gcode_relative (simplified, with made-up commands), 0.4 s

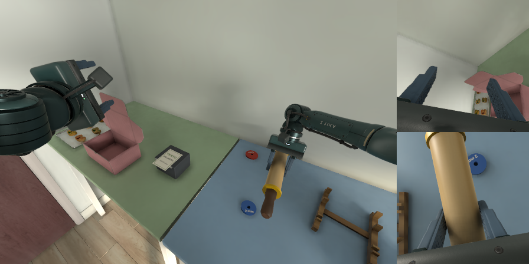R 500 -333 134, -30 24 -92, 59 81 2, 47. L 509 182 460, 99 -4 -12, -12 -21 -97, 79. Base. Head -6 34. Camera 118 -9 584, 82 -8 -57, -10 -100 0

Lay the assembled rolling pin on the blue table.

T1 G91 G1 X-26.5 Y-39.5 Z-53.1 A0.2 B1.7 C5.2 S37.4
